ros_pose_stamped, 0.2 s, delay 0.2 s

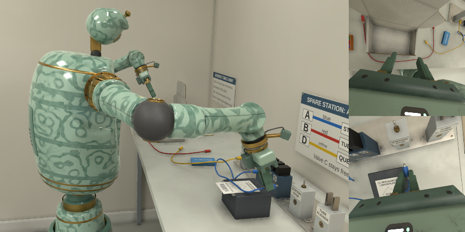R 467 -513 113, 36 -7 -93, -17 -99 1, 12. L 417 360 227, 35 -35 -87, -30 -92 25, 54. Base. Camera -110 -1192 506, 38 90 -23, 93 -38 3
right_pose: {position: {x: 0.4674, y: -0.5134, z: 0.1134}, orientation: {x: 0.978, y: -0.084, z: 0.188, w: 0.020}}
right_gripper: {position: 0.0116}
left_pose: {position: {x: 0.4168, y: 0.3597, z: 0.2272}, orientation: {x: 0.959, y: -0.124, z: 0.204, w: 0.155}}
left_gripper: {position: 0.0540}
base: {forward: 0.0000, left: 0.0000, turn_left: 0.000}

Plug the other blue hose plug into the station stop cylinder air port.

right_pose: {position: {x: 0.4809, y: -0.5150, z: 0.1111}, orientation: {x: 0.981, y: -0.083, z: 0.174, w: 0.020}}
right_gripper: {position: 0.0000}
left_pose: {position: {x: 0.4167, y: 0.3598, z: 0.2272}, orientation: {x: 0.959, y: -0.124, z: 0.204, w: 0.155}}
base: {forward: -0.0001, left: 0.0000, turn_left: 0.000}
